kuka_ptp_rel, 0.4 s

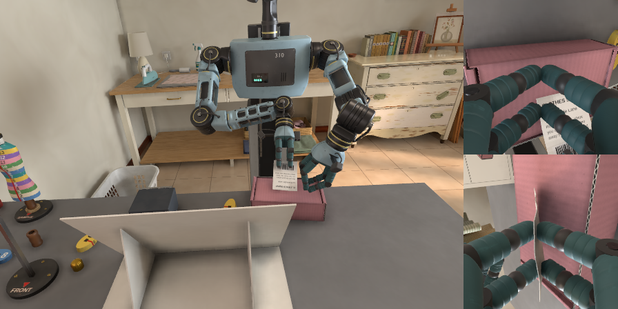R joints 46 10 -79 107 -4 -99 -100, 479 37 875, 79 -4 -62, -62 3 -79, 0, tips 19 -10 128, 19 4 126, -19 7 127, -19 -7 127. L joints 57 10 -29 57 56 -98 112, 598 94 886, -2 -44 -90, -4 -90 44, 0, tips 19 7 130, 19 -6 131, -19 -6 130, -19 7 130. Torso joints 658. Base. Camera 1250 -34 1332, -88 -11 -47, -9 99 -6

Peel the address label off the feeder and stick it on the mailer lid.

R: PTP_REL {A1 0.13, A2 0.68, A3 -5.06, A4 0.56, A5 -8.64, A6 0.59, A7 3.82}
R: SET_index({index_x 0.0, index_y 1.1, index_z 1.0})
R: SET_middle({middle_x 0.0, middle_y 1.4, middle_z 0.4})
R: SET_ring({ring_x 0.0, ring_y -1.7, ring_z 1.1})
L: PTP_REL {A1 -0.02, A2 0.01, A3 0.01, A4 0.05, A5 0.00, A6 -0.01, A7 0.02}
L: GRIP(0.5)
